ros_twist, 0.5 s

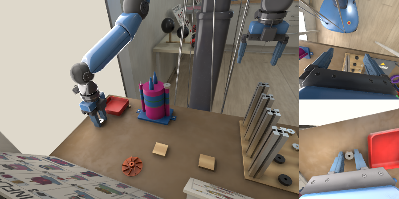R 480 -376 14, 0 0 -100, -100 1 0, 33. L 213 171 213, 0 0 -100, 0 100 0, 94. Base. Camera 830 22 462, -73 -33 -60, -36 93 -8

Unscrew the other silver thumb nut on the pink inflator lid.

right_twist: {linear: {x: 0.000, y: 0.001, z: 0.041}, angular: {x: 0.01, y: 0.01, z: -0.03}}
right_gripper: {position: 0.033}
left_twist: {linear: {x: 0.000, y: 0.000, z: 0.000}, angular: {x: 0.00, y: 0.00, z: 0.00}}
left_gripper: {position: 0.094}
cmd_vel: {linear: {x: 0.000, y: 0.000}, angular: {z: 0.000}}
